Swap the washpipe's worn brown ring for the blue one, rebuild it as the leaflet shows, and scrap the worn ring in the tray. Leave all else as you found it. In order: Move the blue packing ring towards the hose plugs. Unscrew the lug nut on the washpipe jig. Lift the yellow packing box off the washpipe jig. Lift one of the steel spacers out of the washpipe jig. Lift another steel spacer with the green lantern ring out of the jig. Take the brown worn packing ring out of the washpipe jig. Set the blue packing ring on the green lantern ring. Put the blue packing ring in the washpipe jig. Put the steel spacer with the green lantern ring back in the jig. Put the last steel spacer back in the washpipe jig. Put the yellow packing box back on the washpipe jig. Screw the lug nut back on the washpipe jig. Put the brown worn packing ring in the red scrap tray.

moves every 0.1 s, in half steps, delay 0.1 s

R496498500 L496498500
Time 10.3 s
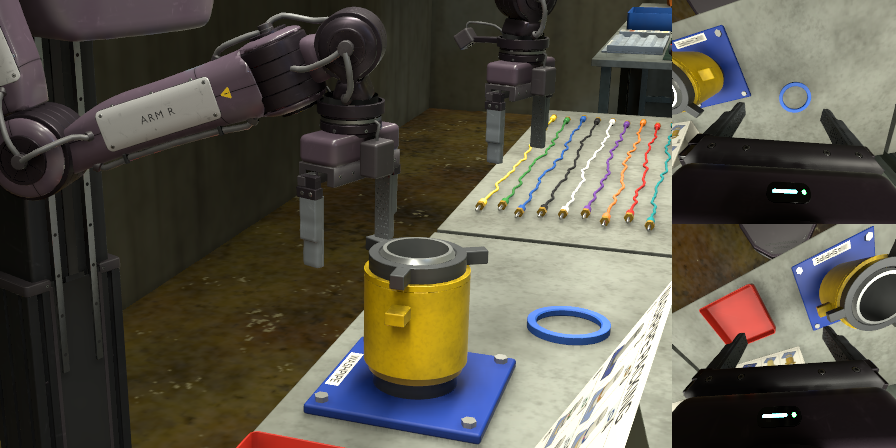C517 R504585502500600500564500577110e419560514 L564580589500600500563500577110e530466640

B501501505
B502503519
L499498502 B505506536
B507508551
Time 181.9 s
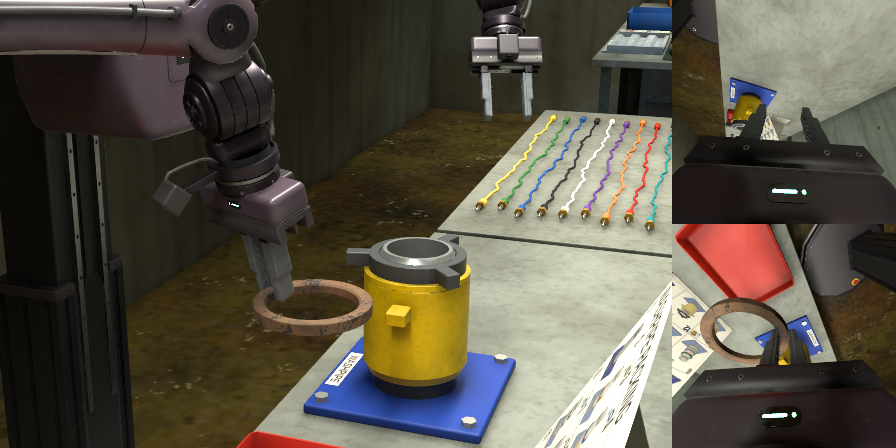C517 R484593489518596519430500571013e408518443 L568576634499582443600500499050e496518689

R479512428498512499500
R484524449498510499500
R491544470
R496562486
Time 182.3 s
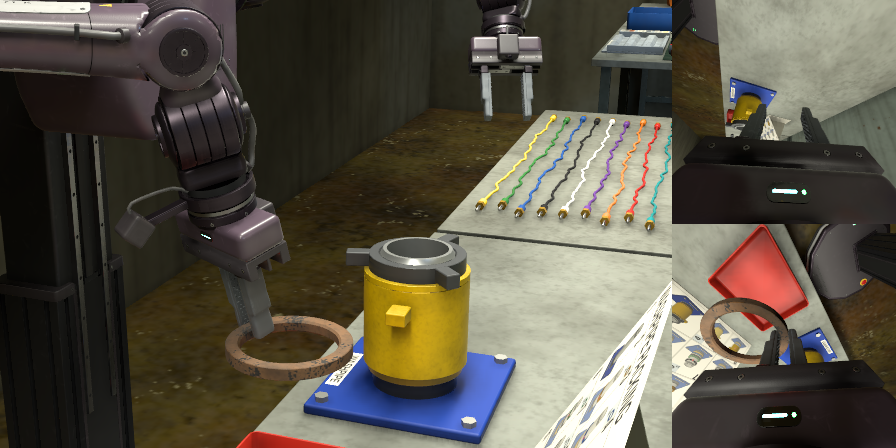C517 R481597474520597517436500577013e396519446 L568576633499582443600500499050e496518689

R497582496
R497596501
R497598501
R497590501
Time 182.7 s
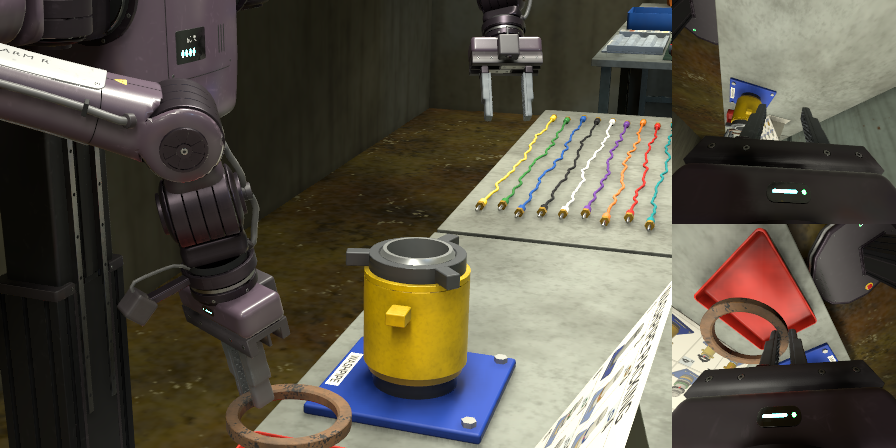C517 R481617473519597517436499577013e400520445 L568576634499582443600500499050e496518689

R497568501
R497542501
R497520501
hold
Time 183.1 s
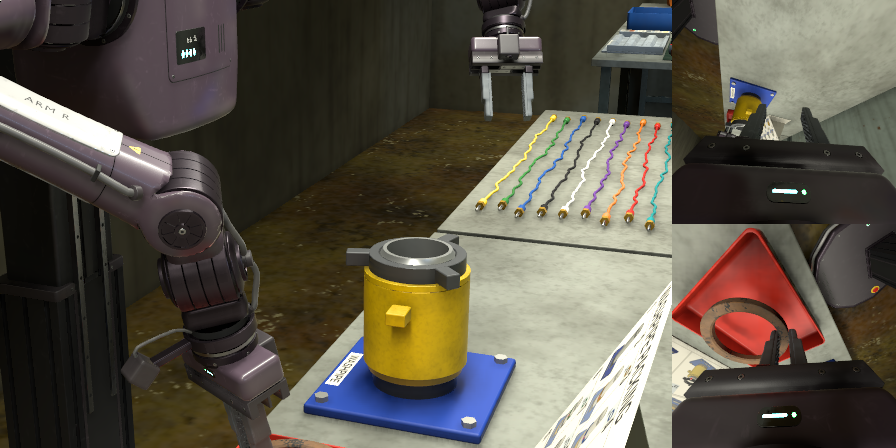C517 R480630473519597517436500577013e406523443 L568576633499582443600500499050e496518689

hold
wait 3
R499498502
hold
hold
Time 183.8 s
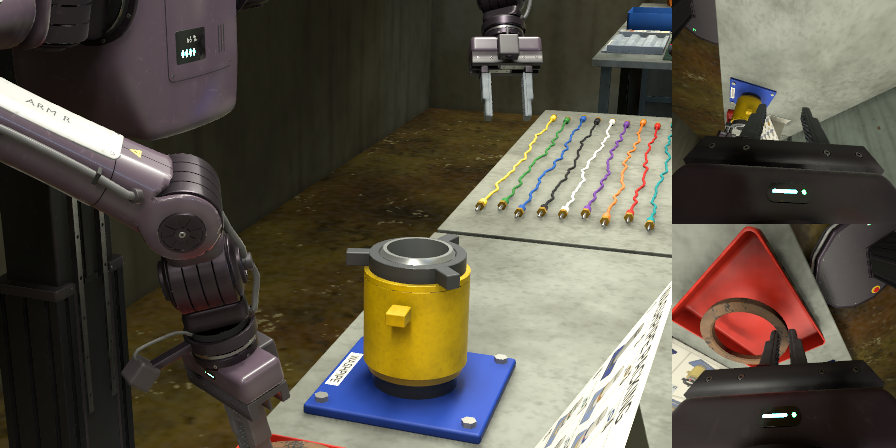C517 R481630474520597517436500577013e406523443 L568576634499582443600500499050e496518689

hold
R500518500501502498500
R500538500
R498546499
R498544499
